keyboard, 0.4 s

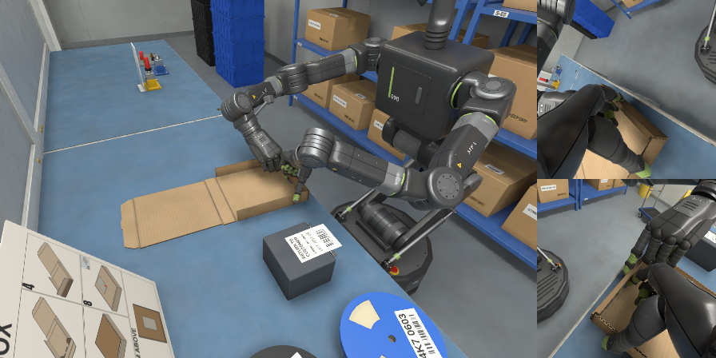R 34 568 766, 21 96 16, 63 -1 -78, 63, tips 19 -9 123, 16 96 126, 6 43 74, -10 40 66, -21 39 59. L 84 554 674, -21 98 2, 1 2 -100, 76, tips 16 15 122, 19 -109 123, 6 -43 72, -10 -40 65, -21 -39 59. Base. Camera 1386, 1 62 78, 100 -2 0

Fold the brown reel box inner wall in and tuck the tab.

R> a3 f2 s1 z2 index -1 -1 0 L> d1 x15
